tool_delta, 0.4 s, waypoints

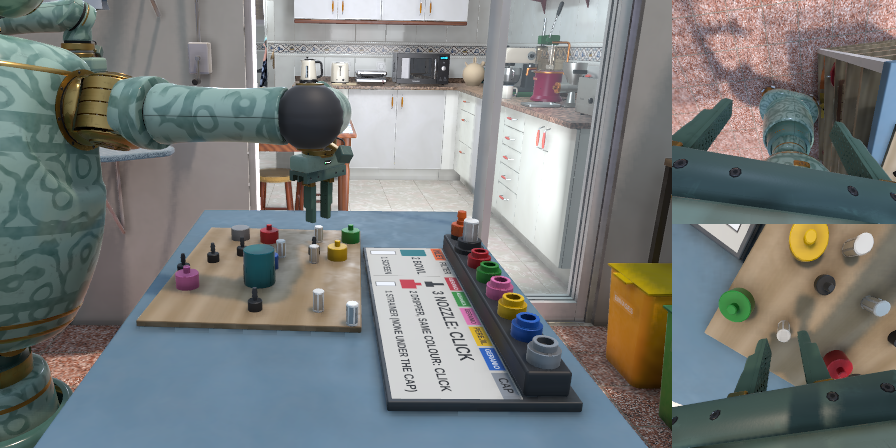R -31 317 1090, 0 100 1, -66 1 -75, 31. L -574 153 1344, 0 100 0, 95 0 -32, 110. Base. Camera 384, 0 30 96, 100 -1 0

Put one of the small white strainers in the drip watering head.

R500500519500500500495 L500500500
